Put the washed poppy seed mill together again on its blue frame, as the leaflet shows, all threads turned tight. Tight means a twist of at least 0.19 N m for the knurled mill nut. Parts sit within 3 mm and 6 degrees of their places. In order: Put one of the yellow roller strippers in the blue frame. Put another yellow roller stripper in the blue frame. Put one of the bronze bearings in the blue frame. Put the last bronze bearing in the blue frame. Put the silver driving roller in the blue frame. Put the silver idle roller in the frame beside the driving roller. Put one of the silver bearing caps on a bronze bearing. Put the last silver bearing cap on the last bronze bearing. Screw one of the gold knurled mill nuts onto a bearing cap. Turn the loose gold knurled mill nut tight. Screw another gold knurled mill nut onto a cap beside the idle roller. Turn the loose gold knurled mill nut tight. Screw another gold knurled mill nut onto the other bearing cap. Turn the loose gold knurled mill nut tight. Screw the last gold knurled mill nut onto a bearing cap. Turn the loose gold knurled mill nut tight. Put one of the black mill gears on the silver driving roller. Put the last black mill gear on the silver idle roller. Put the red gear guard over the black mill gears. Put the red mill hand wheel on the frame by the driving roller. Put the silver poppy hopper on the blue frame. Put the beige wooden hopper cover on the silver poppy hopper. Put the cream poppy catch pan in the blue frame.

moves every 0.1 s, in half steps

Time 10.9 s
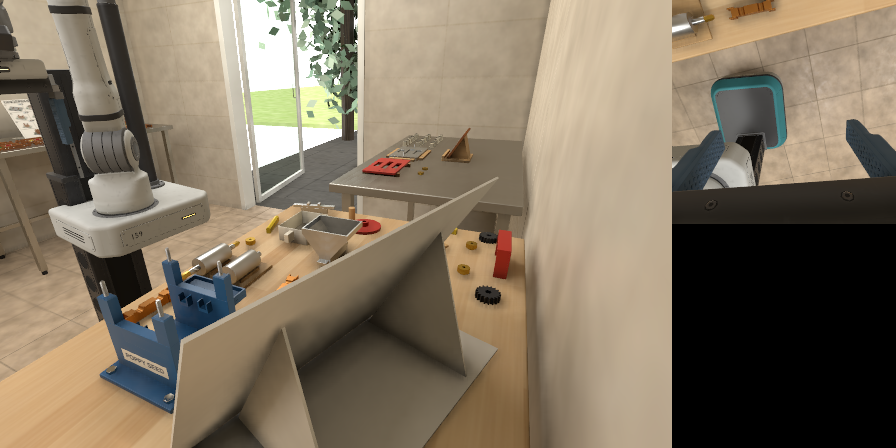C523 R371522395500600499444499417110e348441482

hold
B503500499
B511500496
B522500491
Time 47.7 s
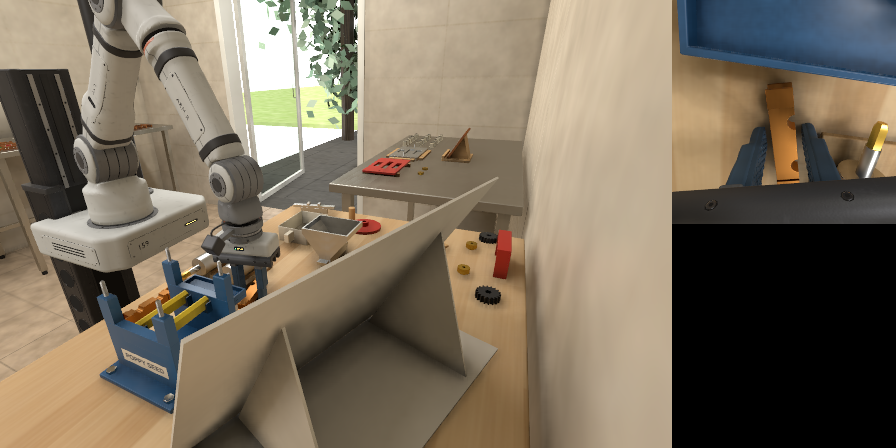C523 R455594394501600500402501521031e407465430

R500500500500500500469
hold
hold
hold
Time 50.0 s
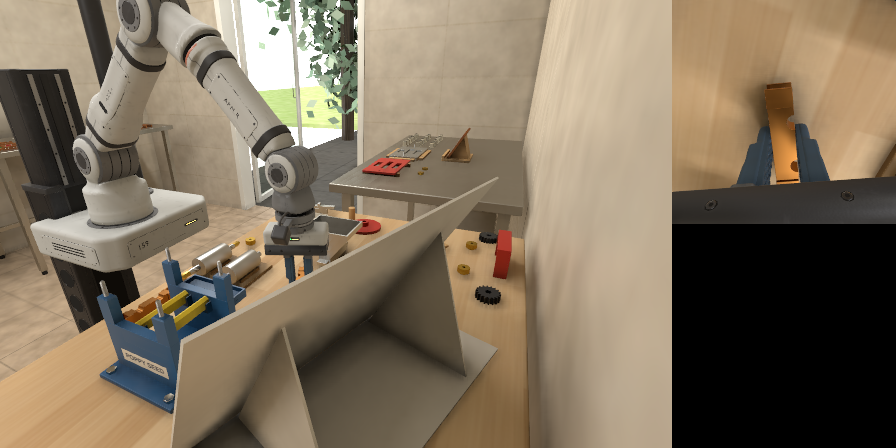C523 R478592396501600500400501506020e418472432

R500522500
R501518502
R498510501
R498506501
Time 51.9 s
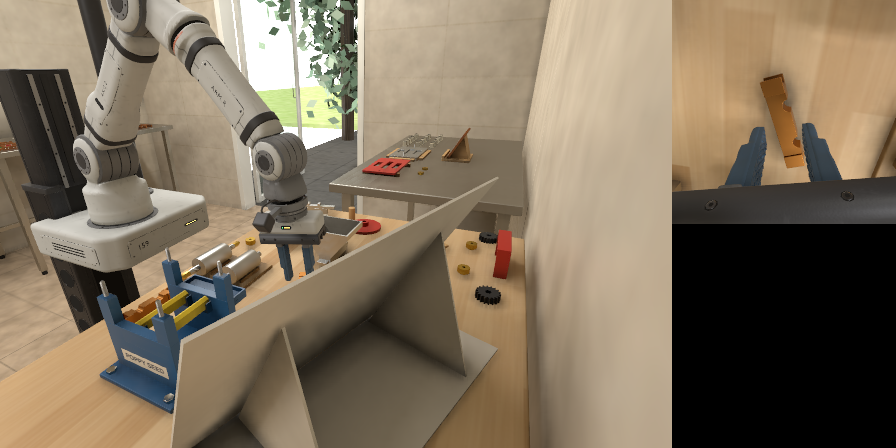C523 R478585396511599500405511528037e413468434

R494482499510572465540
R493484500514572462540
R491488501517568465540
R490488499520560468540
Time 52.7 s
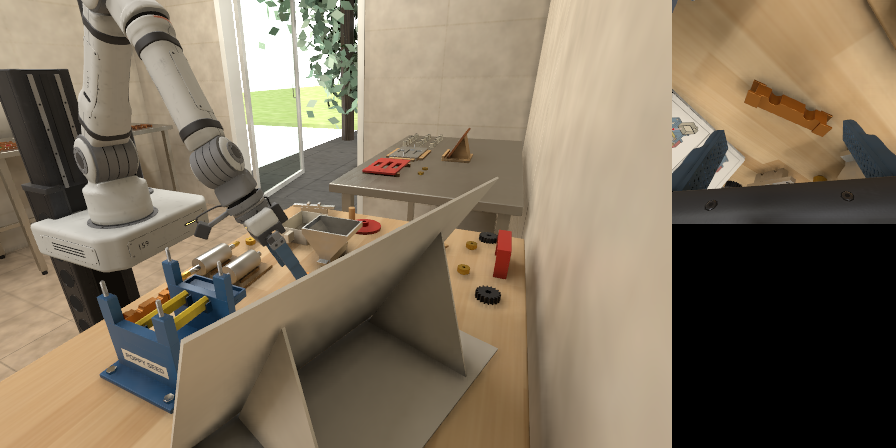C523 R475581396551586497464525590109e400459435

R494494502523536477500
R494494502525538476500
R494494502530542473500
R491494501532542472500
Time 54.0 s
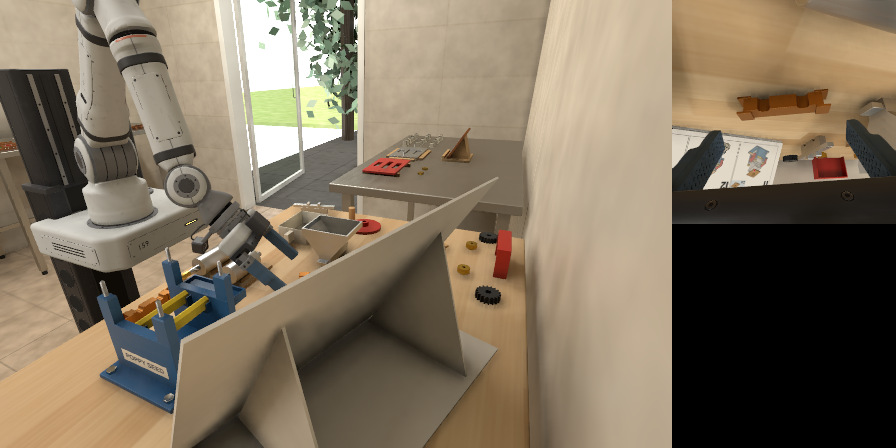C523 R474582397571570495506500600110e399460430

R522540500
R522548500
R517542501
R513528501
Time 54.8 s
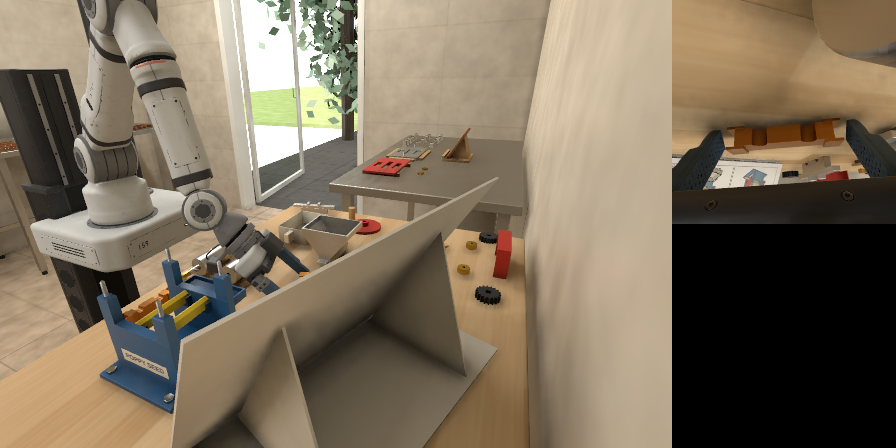C523 R479592396570571496505500600110e407468425

R500502500500500500460
R500502500500500500460
R499500503500500500460
R501500502500500500490
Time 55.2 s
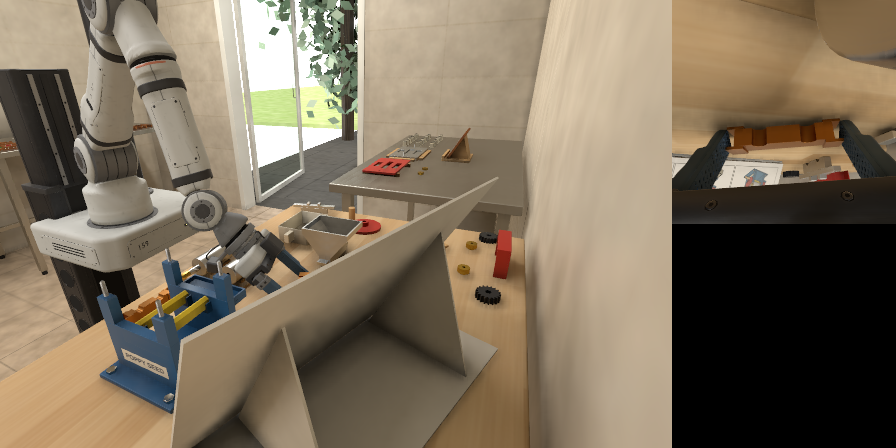C523 R479592396571571495506501600098e407468425

R500500500500500500490
R500500500500500500490
hold
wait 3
R500486500501500502500
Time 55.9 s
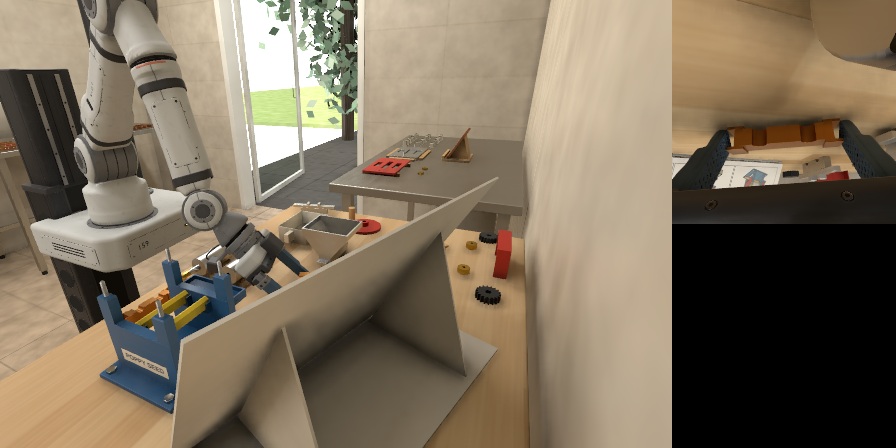C523 R479592396570571496506501600098e407468425

R500474500502500506500
R498474501502500518500
R494484502501500528500
R496492498500500529500
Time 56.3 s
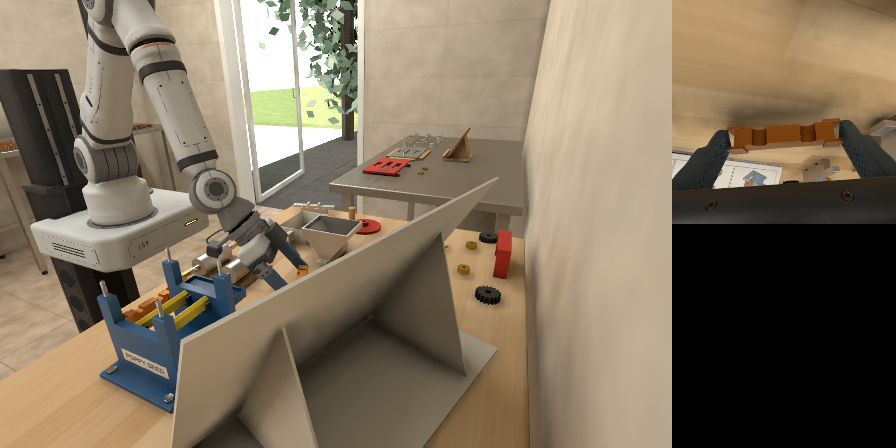C523 R479589397560580497506500600098e405464429

R496494498499500524500
R496496498501500521500
R496496498500500519500
R497496499500500519500
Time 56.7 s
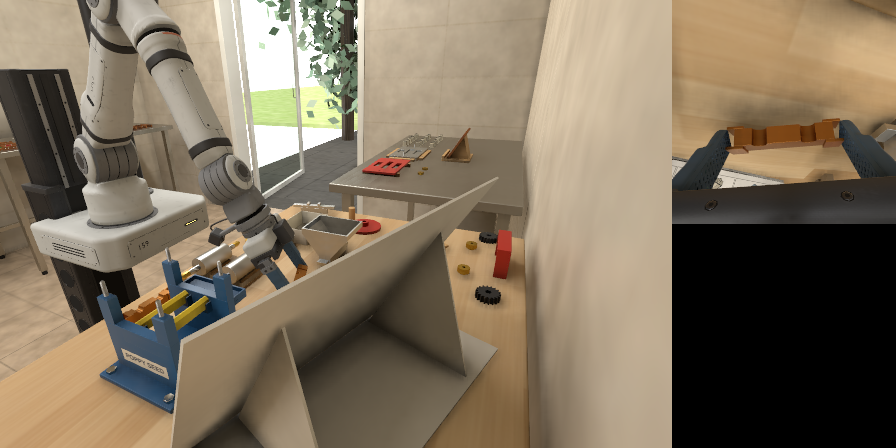C523 R478588396547588498505500600098e405463431

R497496499501500521500
R496496501501500523500
R493496500501500528500
R494494502501500535500
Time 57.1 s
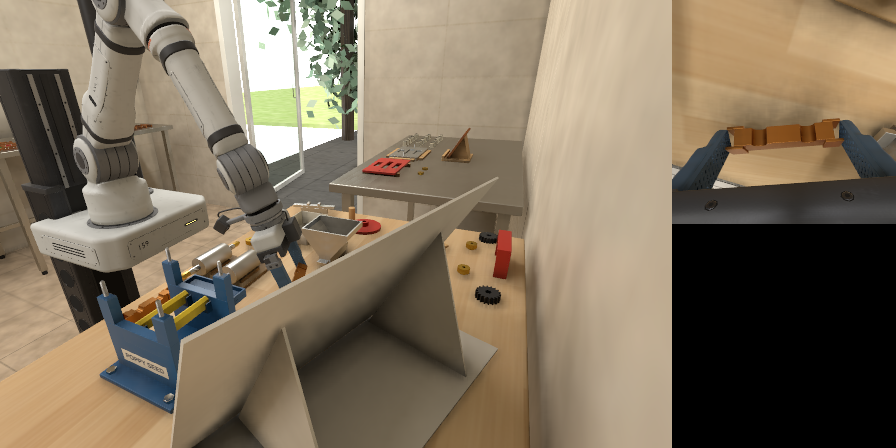C523 R477588397531595499505499600098e407464433

R490494499501500545500
R488492496503500555500
R486490497503500563500
R486492497502500565500
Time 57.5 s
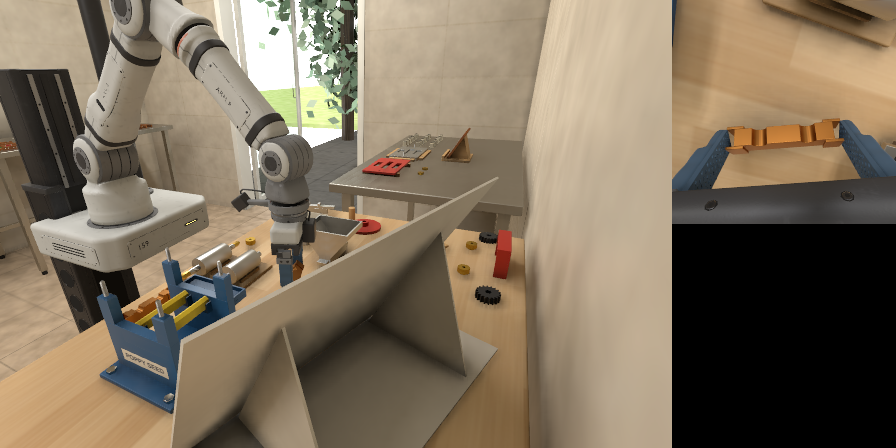C523 R474586396493600501506499600098e415469433

R486496497499500565500
R487502499501500567500
R486504500502500565500
R487506502504500564500
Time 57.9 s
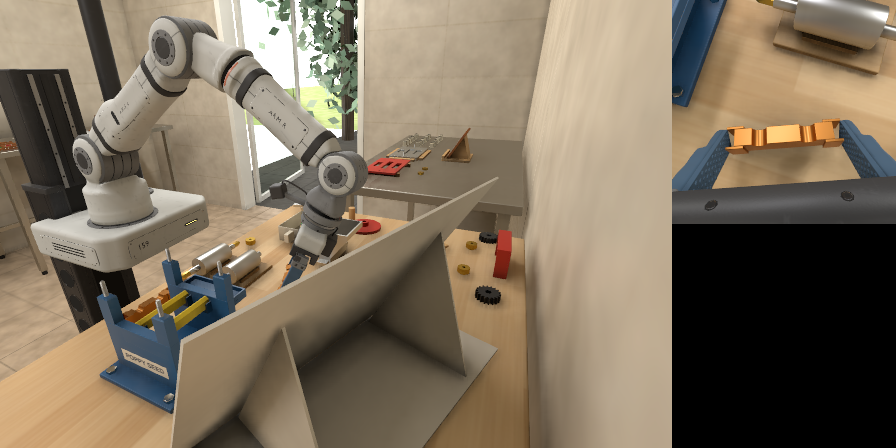C523 R472586395450586503506500600098e429486431

R487504502502500558500
R489512502501500542500
R495518503500500526500
R497514502
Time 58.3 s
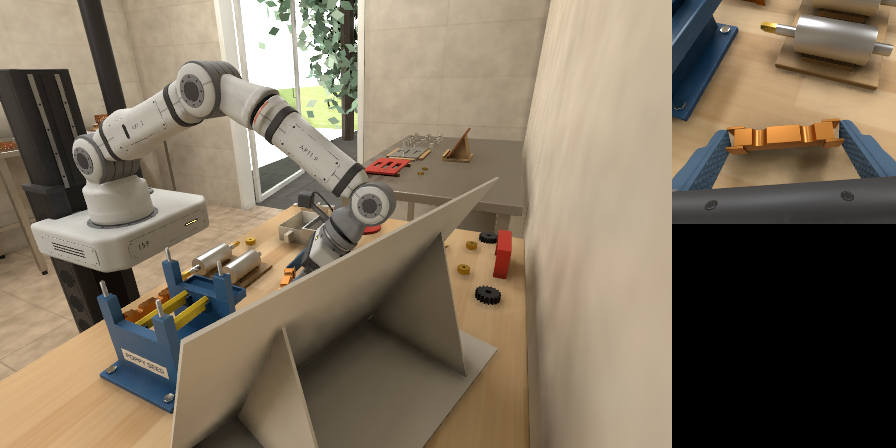C523 R470589396429570504507501600098e438503429

R498506501501500504500
hold
hold
hold
R498508501
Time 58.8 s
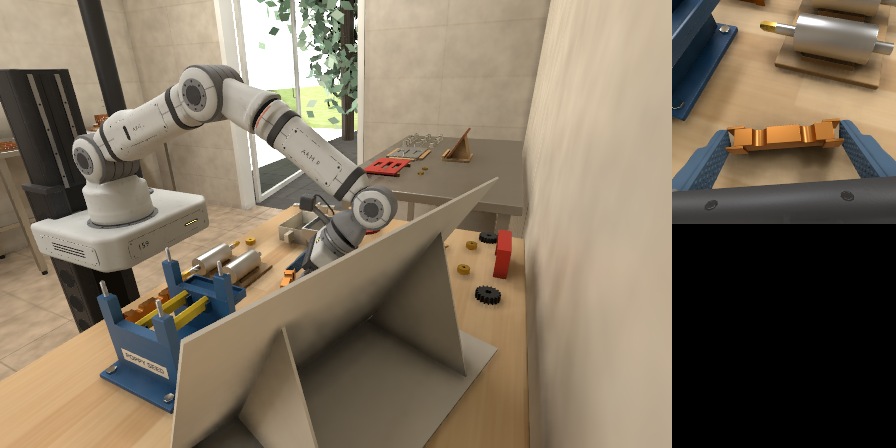C523 R470589396428570504507501600098e439505429

R497516499
R499520498
R500518500
hold
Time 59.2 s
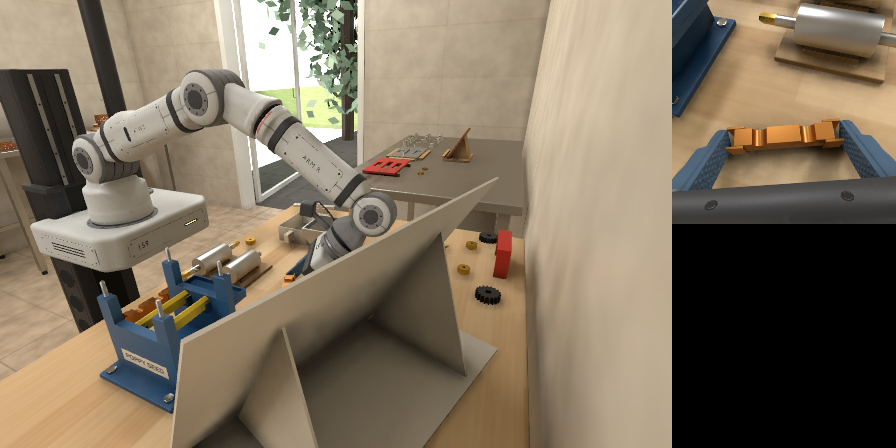C523 R470592396428569504507501600098e440507429

R498510501502500499500
hold
hold
R498512501502500499512
hold
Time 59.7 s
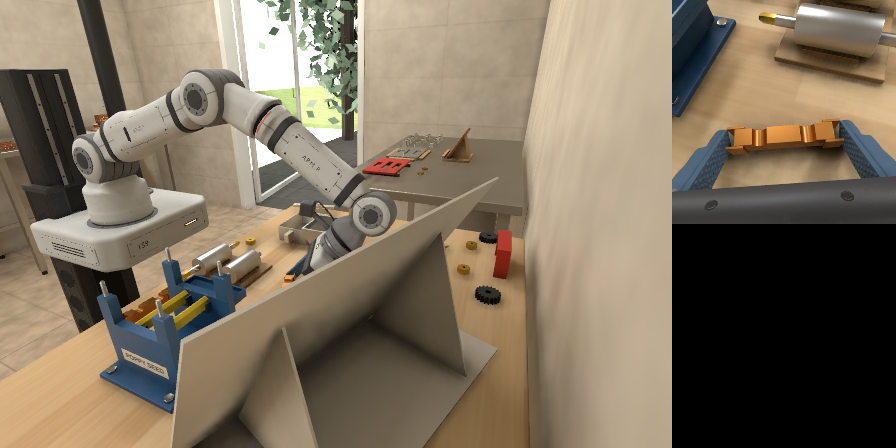C523 R470592395429570504507501600100e440507429

hold
hold
hold
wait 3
R510492501
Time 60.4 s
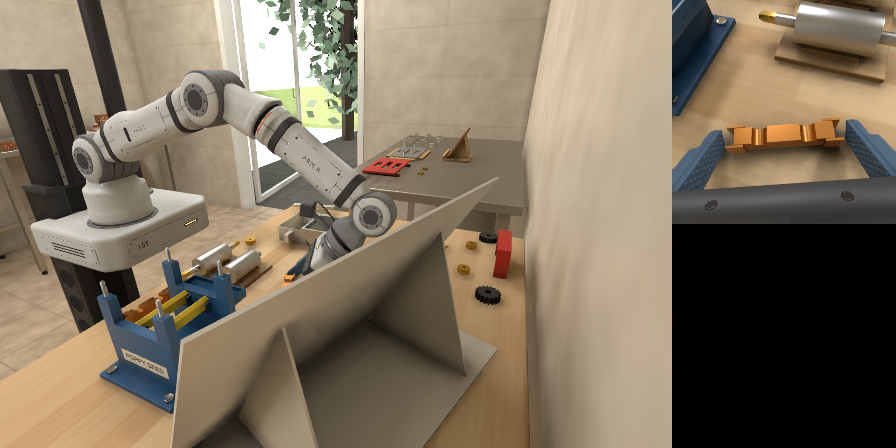C523 R470592396428570504507500600109e440507429

R522478500502498499500
R526464500511488491500
R519462500521476481460
R509468499534460471460
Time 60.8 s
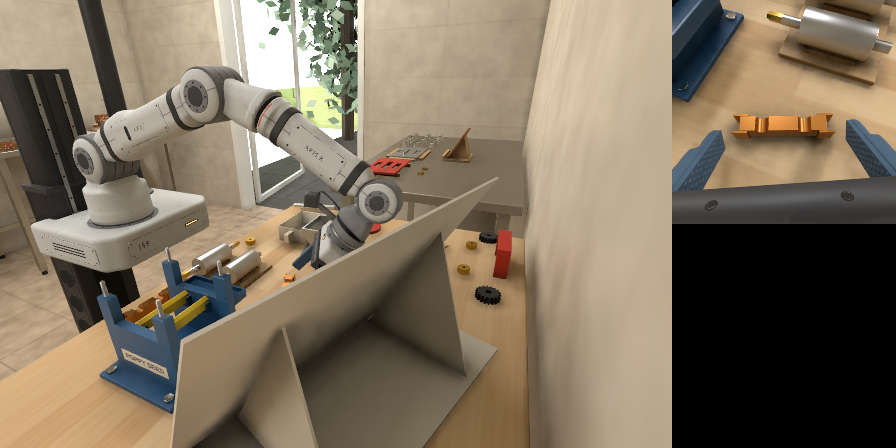C523 R474587395432574504498493600110e439504430

R502480499541446464460
R496486501543438460460
R493488500539434458460
R492488503535430458460
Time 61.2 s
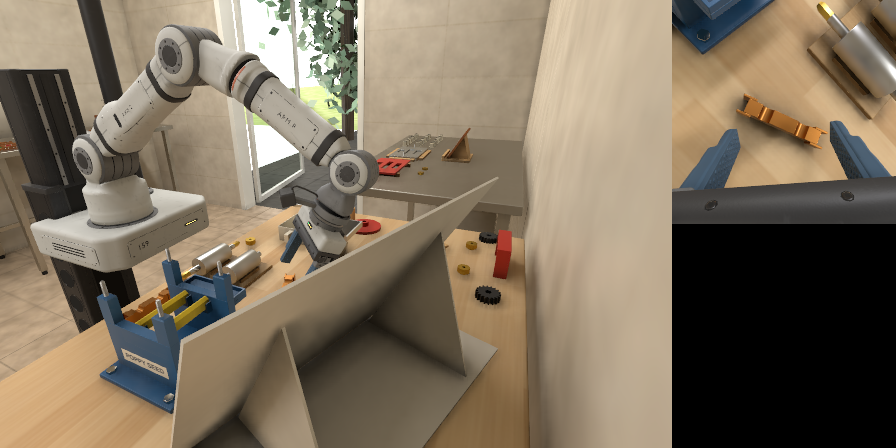C523 R474584395453588503454473585077e430487431

R491488501529428460461
R491488501524426460500
R491490501519424459500
R490492499513424461500
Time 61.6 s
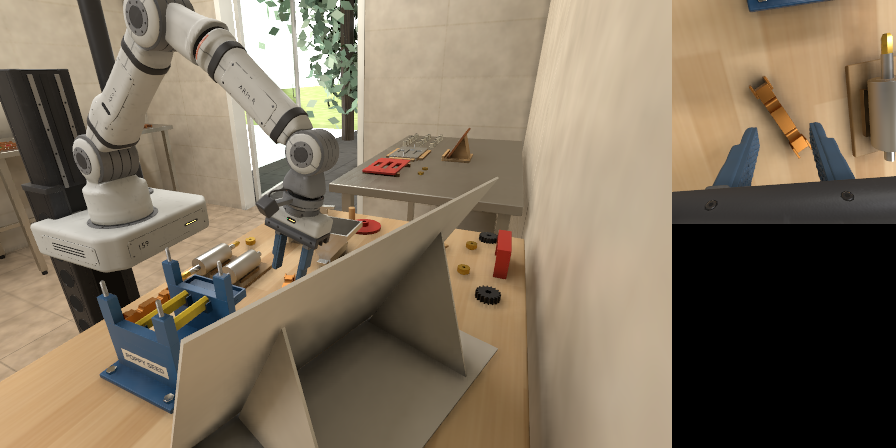C523 R472582396480598501412482545041e418472433

R488494500508430464500
R490506499504448473500
R493518500502468484500
R496518501500486493500
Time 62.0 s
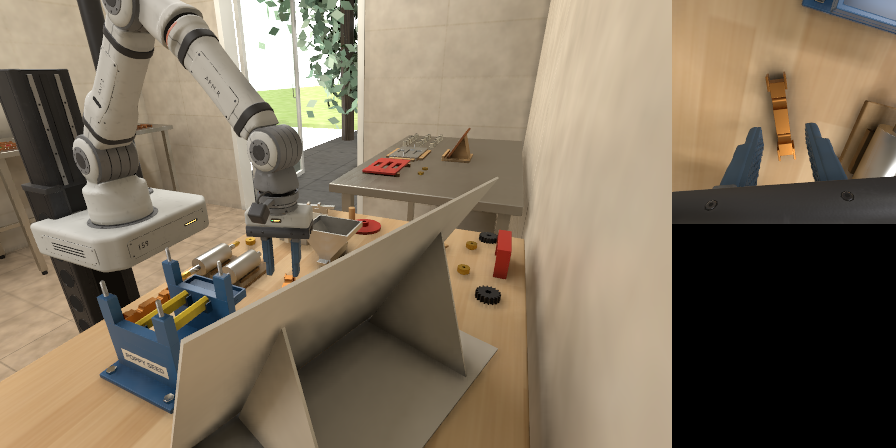C523 R470583396499600499400499508038e411466434

R498508501501496497500
hold
hold
hold
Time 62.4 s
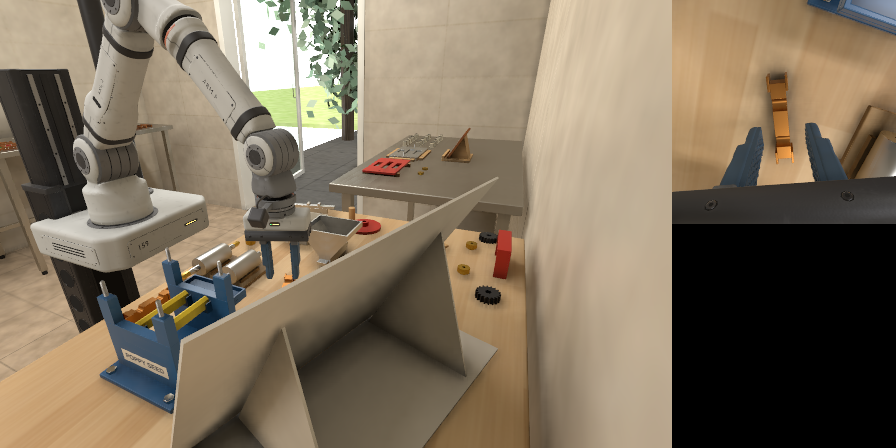C523 R470584396500600500400500506038e411466434

R502510499
R505522497501502502500
R505536497
R502540499
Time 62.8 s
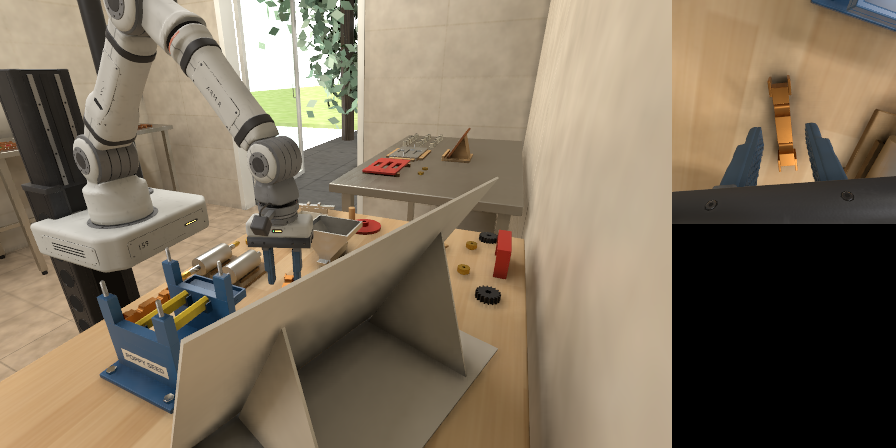C523 R471588395500600500400500507038e413468433

R498534501
R500524500
R500514500
hold
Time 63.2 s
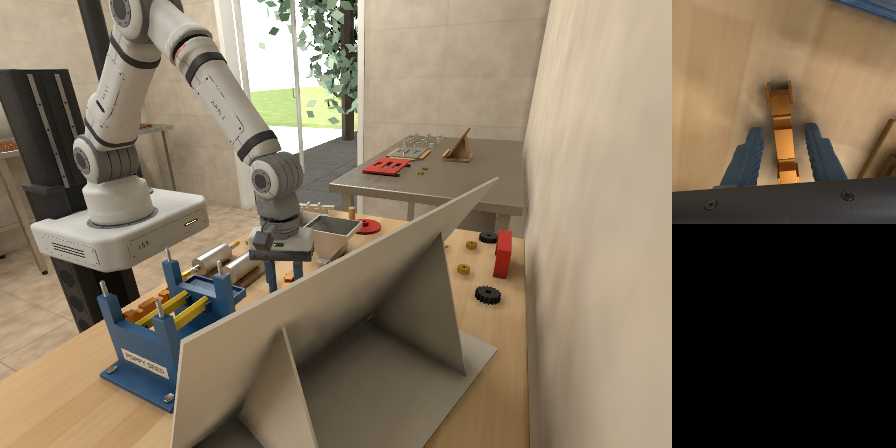C523 R471593395500600500400500507038e415471431

hold
R500498500499500498462
hold
R500500500500500500500
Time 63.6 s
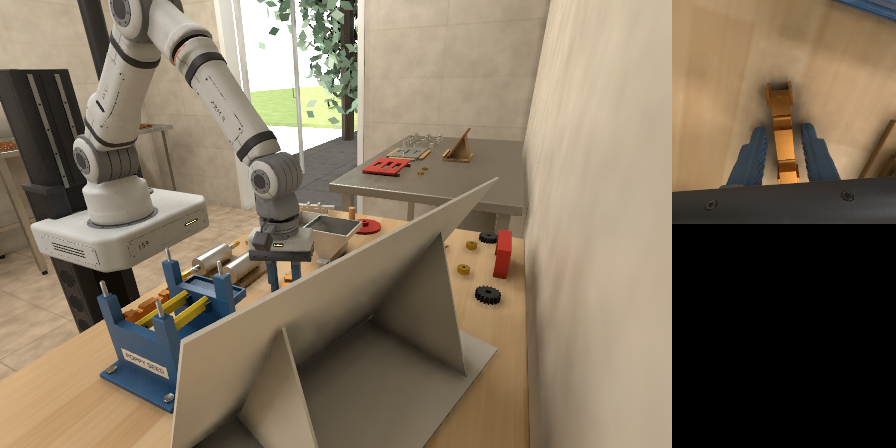C523 R471593395500600500400500507026e415470431

hold
hold
hold
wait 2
R500484500
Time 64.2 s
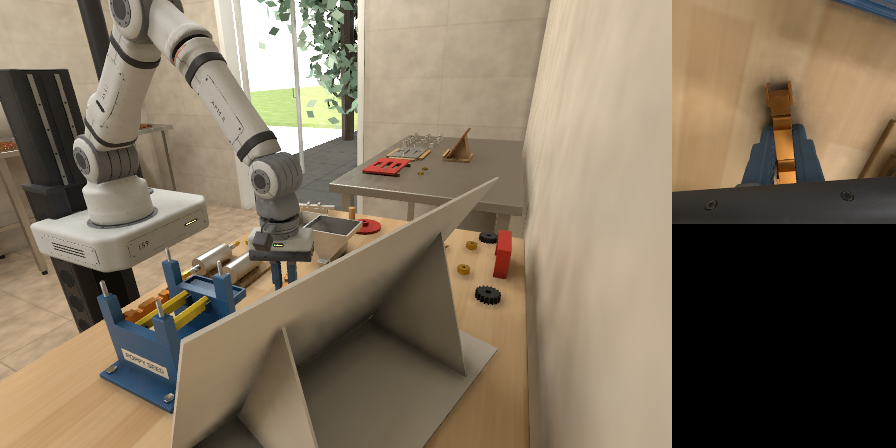C523 R471593395500600500400500507015e415471431

R499464498500498500500
R492440491500484500500
R479424483500468500500
R469414470500450500500
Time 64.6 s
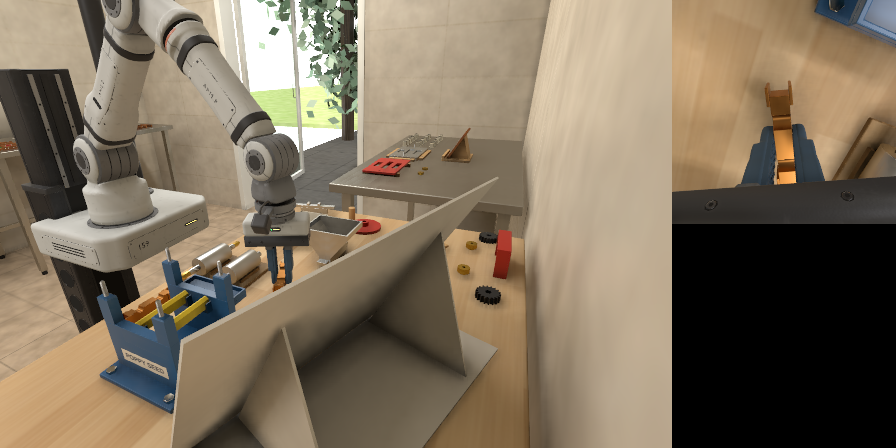C523 R469583394500600500400500497015e410466433

R459412462500438500500
R452416455500432500500
R448420453500432500500
R444424451500432500500
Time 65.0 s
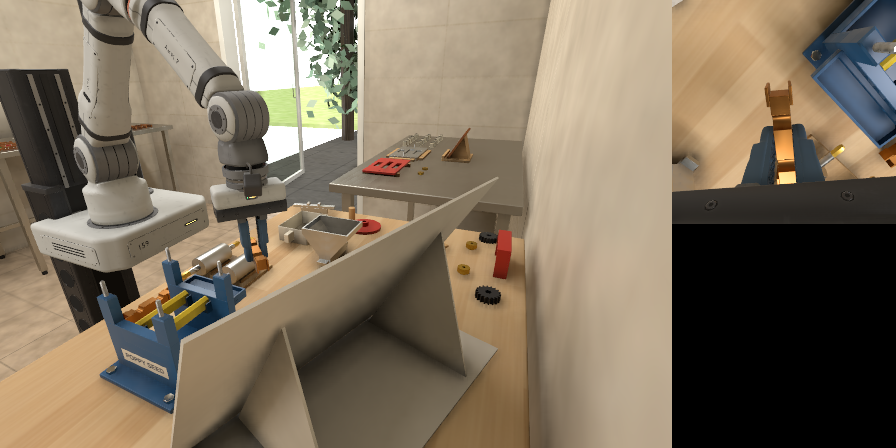C523 R460567385500600500412500453015e399458434

R442426447500430500500
R438432445500430500500
R437446443500434500500
R444482451500450500500
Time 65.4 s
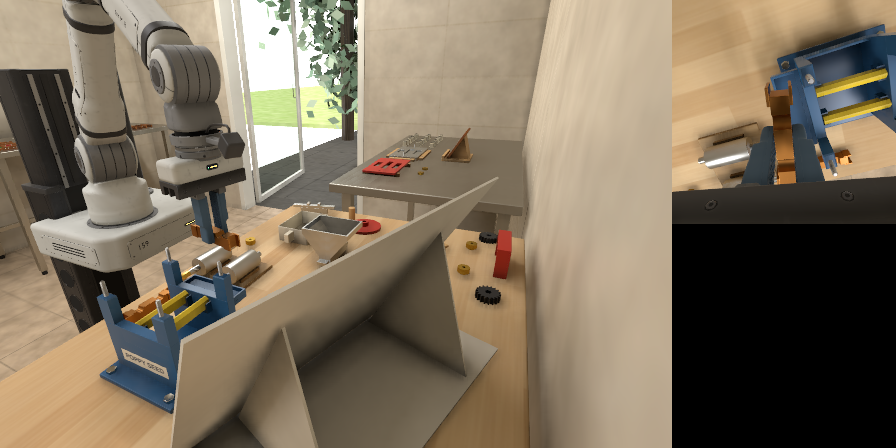C523 R447553375501600500443500418015e389453434

R455520460499468503500
R475542476499484503500
R490540492
R498524501
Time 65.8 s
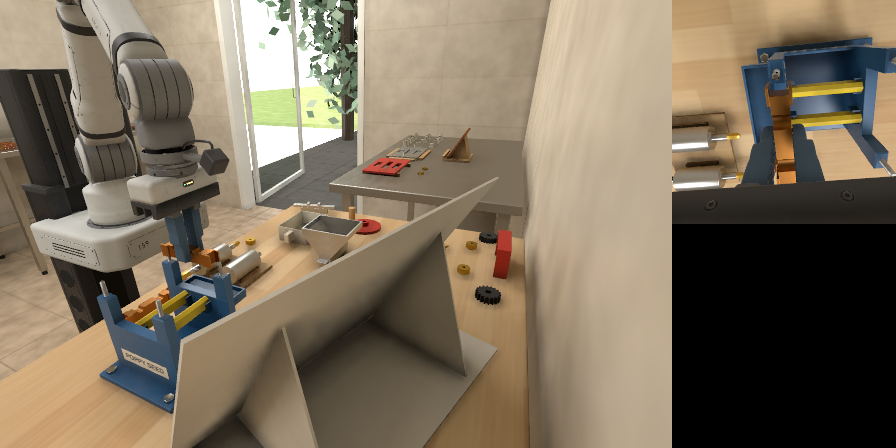C523 R441559369500600500456500410015e388455430

hold
hold
R500498500
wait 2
R503508501
R503518501499500498500
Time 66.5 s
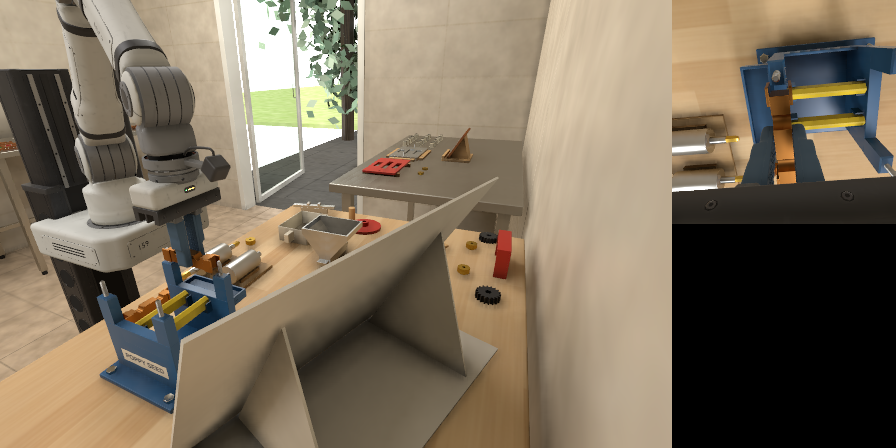C523 R441561370500600500456500410015e389455430

R503524501
R500522500
R500522500
R500522500
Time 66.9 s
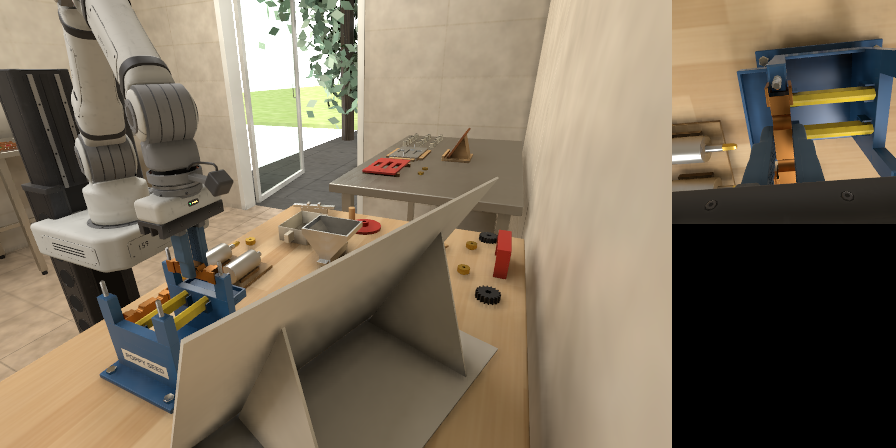C523 R441566370500600499456500410015e391457428

R500522500
R499522498
R499522498
R499520498
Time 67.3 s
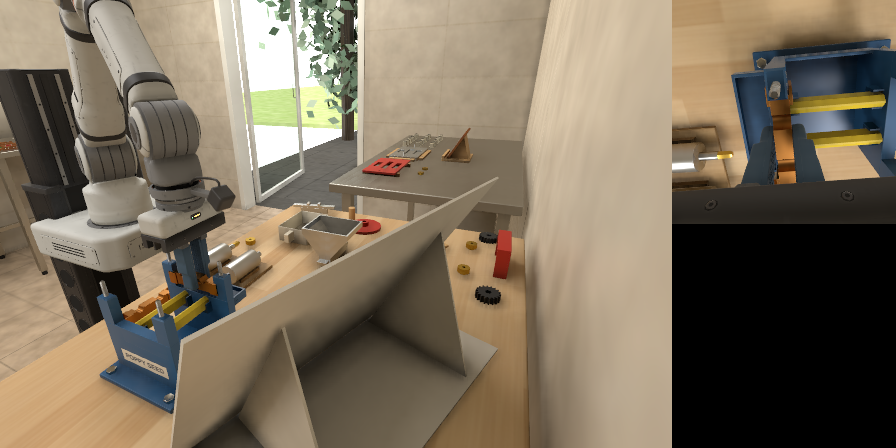C523 R441571369501600499457500410015e392458427

R499512498
hold
hold
R499504498500500500511
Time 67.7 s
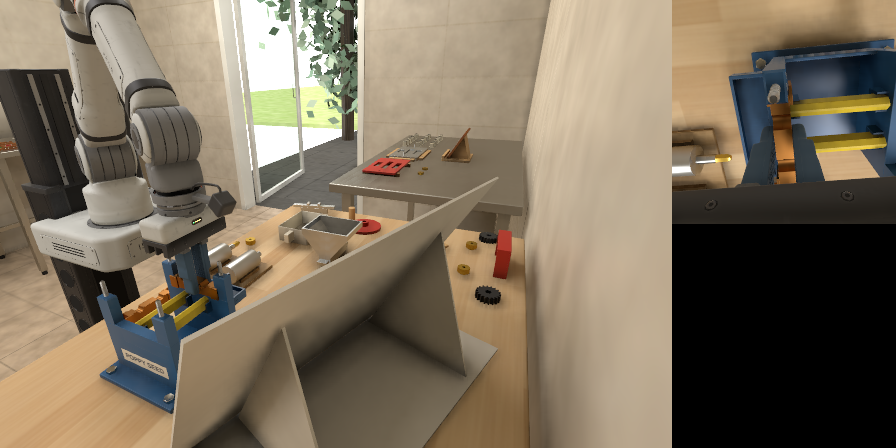C523 R441572369500600499457500410015e393459426

hold
hold
R498500501
hold
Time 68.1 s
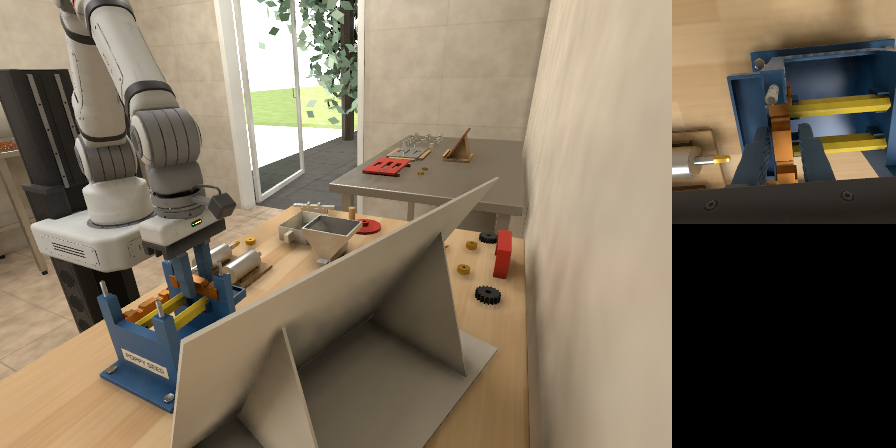C523 R441573369500600499457500410026e393459426

hold
hold
R500480500
R500458500
R497434502500494500500
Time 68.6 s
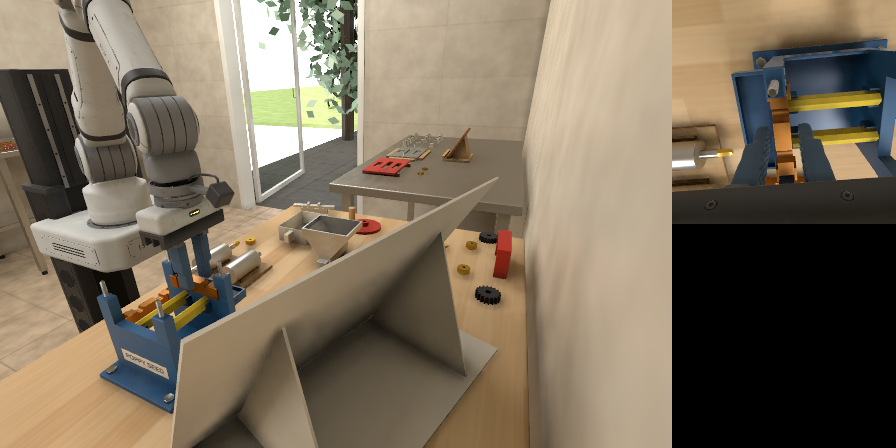C523 R441567369500600499457500410026e391458427

R490422507500482500512
R469414515500456500500
R443418526500432500500
R417444538500418500500
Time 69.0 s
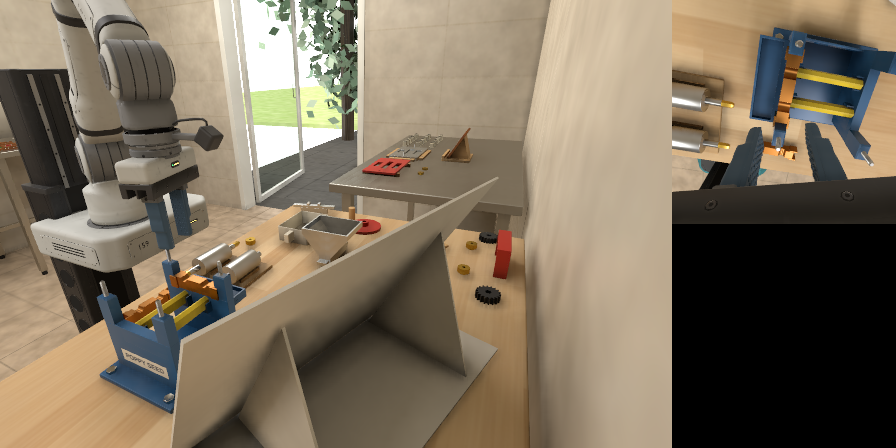C523 R433551373501600499490499400038e383451436

R405478545501414502500
R405520545501412502500
R416554540501412502500
R433584532500412500500
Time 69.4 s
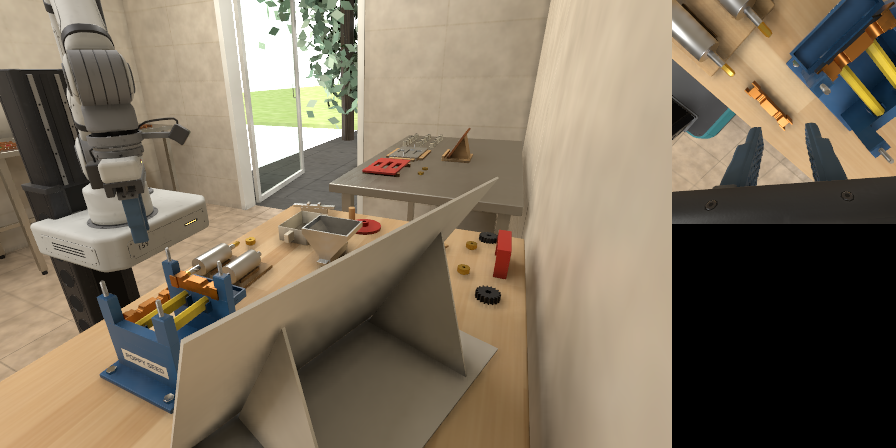C523 R415557382500600500549500413038e372445445

R450600523500414500500
R469608515500420500500
R481604508498432501500
R491584504498456501500
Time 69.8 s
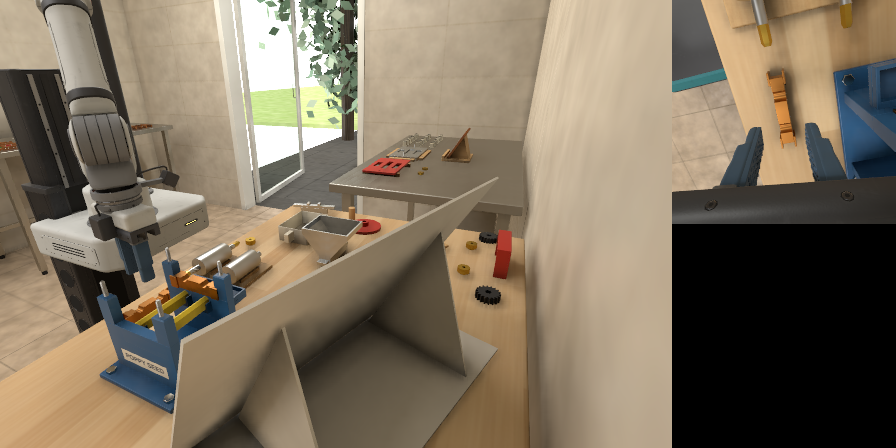C523 R410578385500600500586500449038e376448437

R495560503500480500500
R499530503
R500510500
R500500500
hold
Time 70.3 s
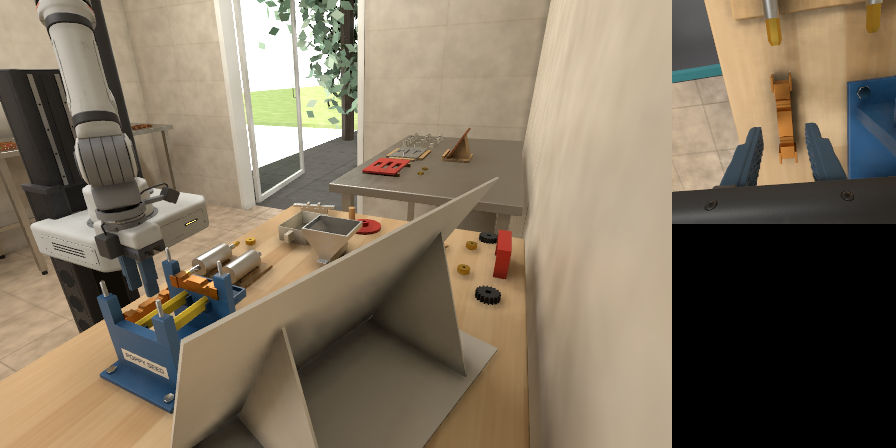C523 R409584385501600500588499453038e379451432

hold
R503510501
R503522501
R503536501
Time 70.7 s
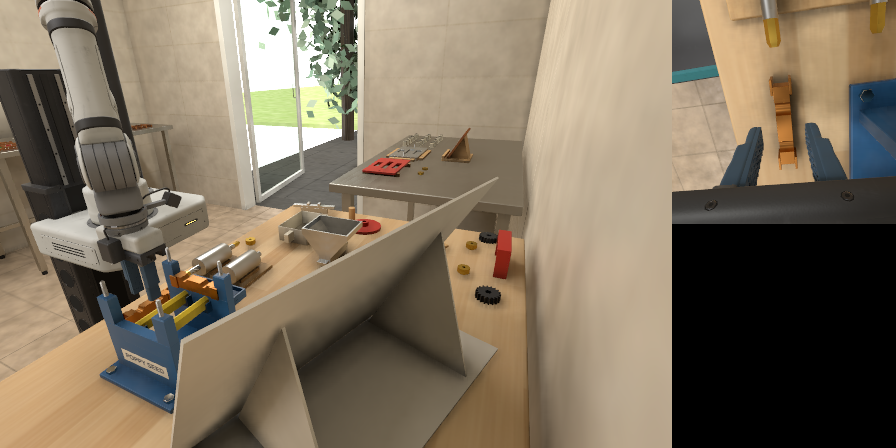C523 R410587385500600500588500453038e380452430

R502540499498502501500
R500534500
R500524500
R500512500
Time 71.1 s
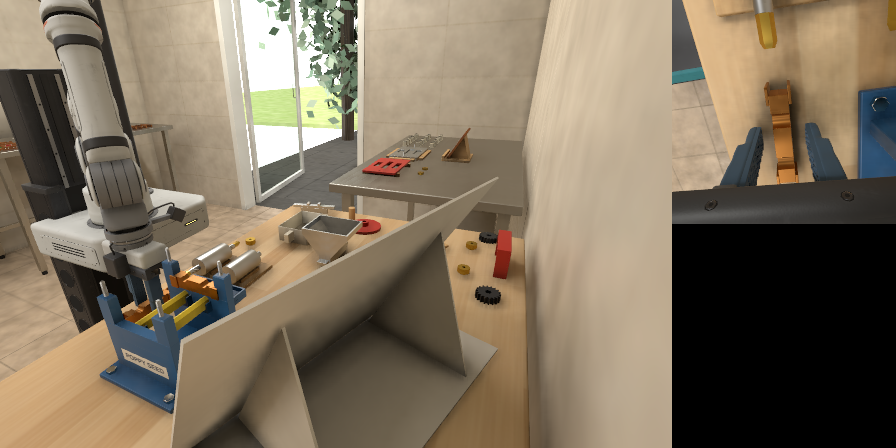C523 R410593385500600499588500452038e384455426

hold
hold
R498498501500500500463
hold
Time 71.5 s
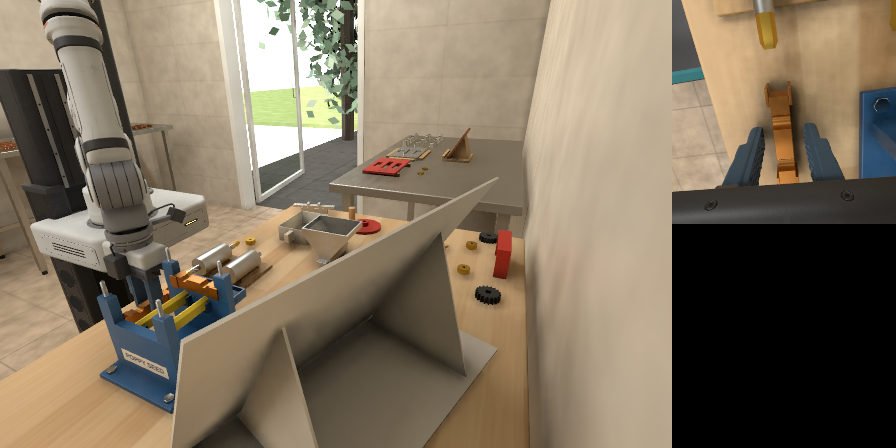C523 R410593385500600499588500452031e384456426

R500500500
hold
hold
hold
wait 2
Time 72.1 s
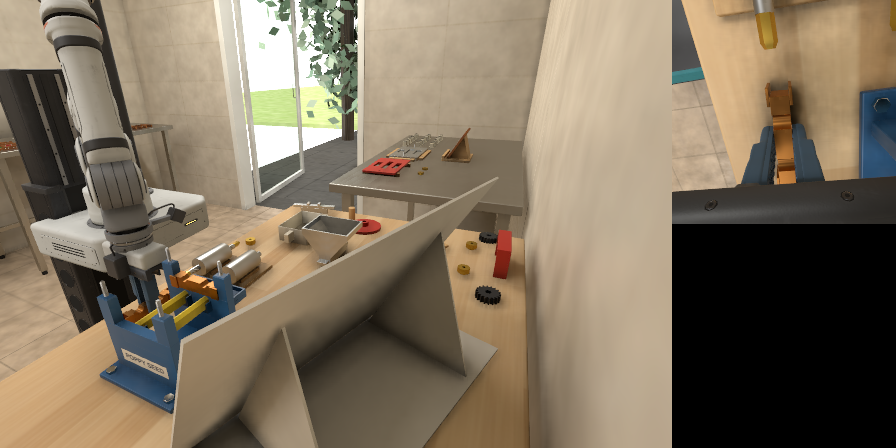C523 R410593385500600499588500452015e384456426

R500480500
R500458500500504500500
R501426497500518500500
R503404493500536500500
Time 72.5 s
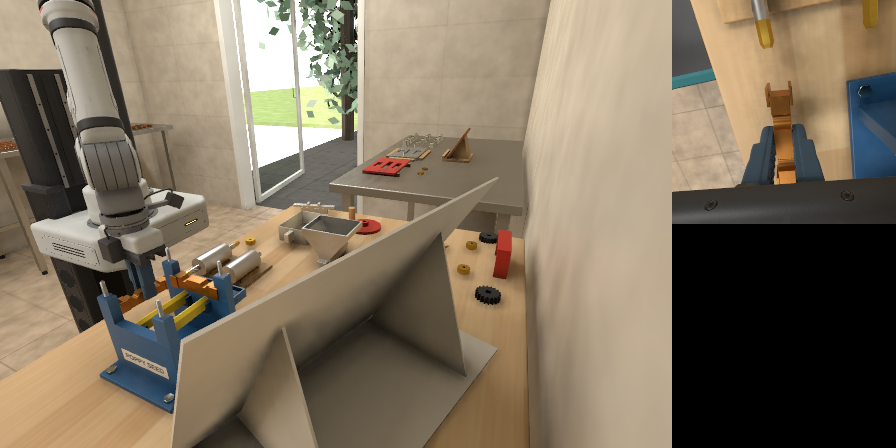C523 R410583385500600499584500445015e380452431

R507388488500554500500
R511384483500566500500
R516384473502570499500
R520388461502572499500
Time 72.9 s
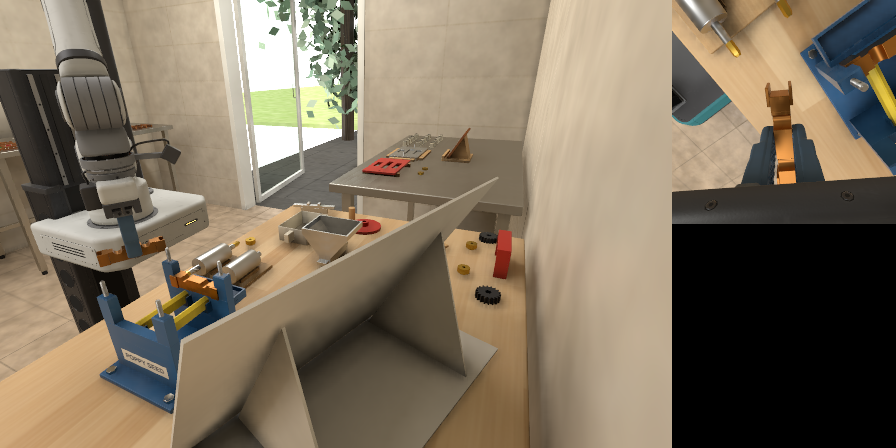C523 R412560381500600500551499414015e372446442

R529398445500572500500
R537412433500572500500
R547434419501570502500
R551458407500572500500
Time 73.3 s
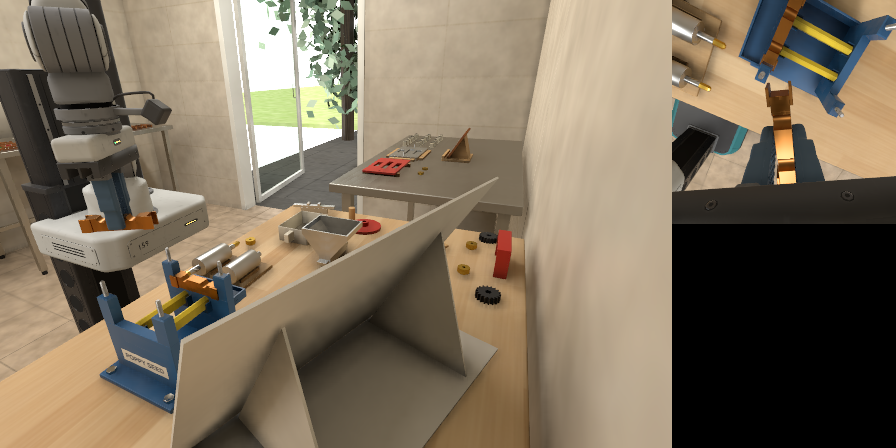C523 R419544367500600500503500400015e373447440

R554492400500572500500
R552522404500568500500
R544556421500554500500
R532578443499538498500
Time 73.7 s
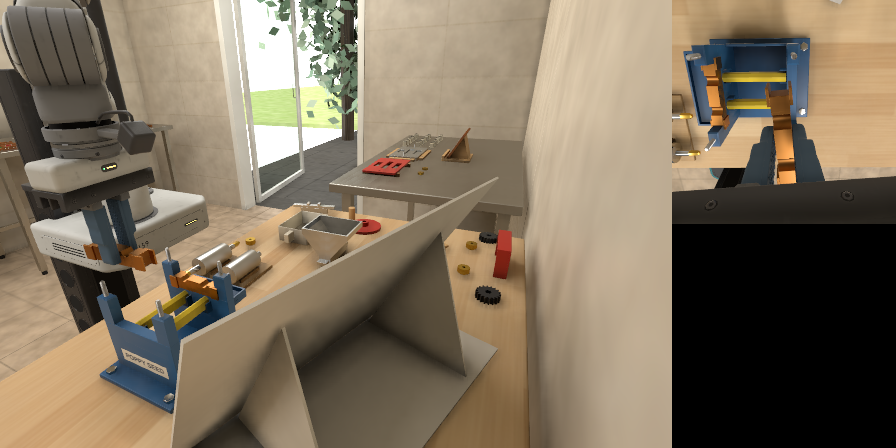C523 R429550349500600501461501408015e383456424

R515576471
R503558491497506499500
R498532501
hold
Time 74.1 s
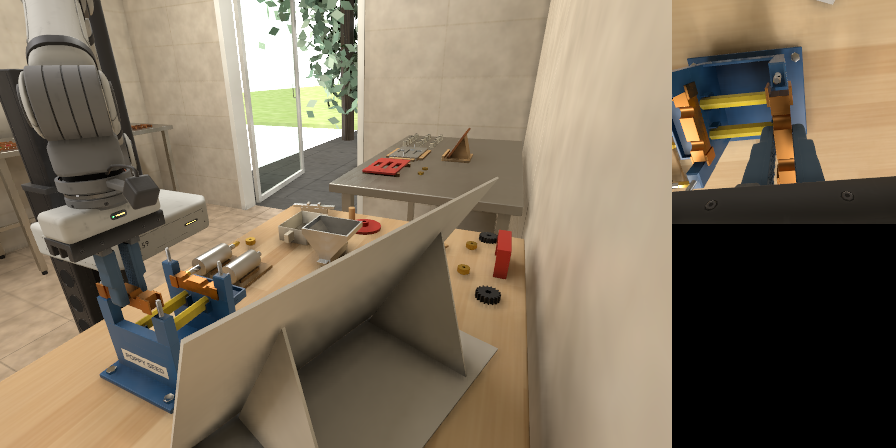C523 R430560346500600499456500410015e387461417

hold
hold
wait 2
R500508500
R500516500
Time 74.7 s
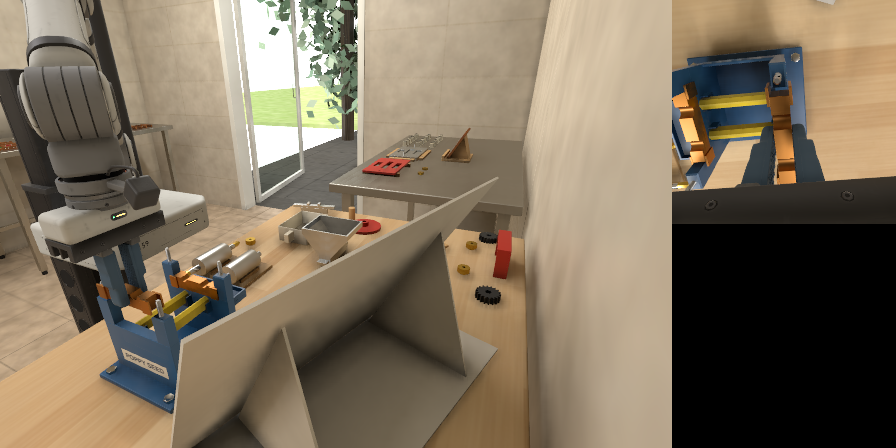C523 R430561346500600499456500410015e387461417

R500522500500498500500
R500522500
R500522500
R500522500
